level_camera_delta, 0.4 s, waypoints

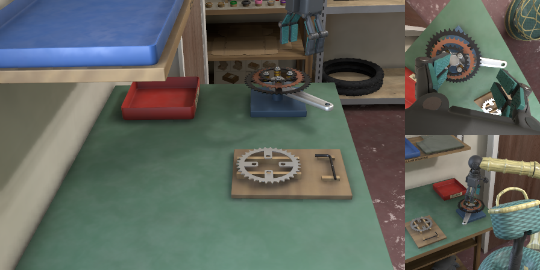R 228 479 1248, -4 100 -2, 50 0 -86, 92. Camera 667, -3 51 86, 100 6 0

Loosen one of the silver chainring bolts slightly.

R445546505500501499426
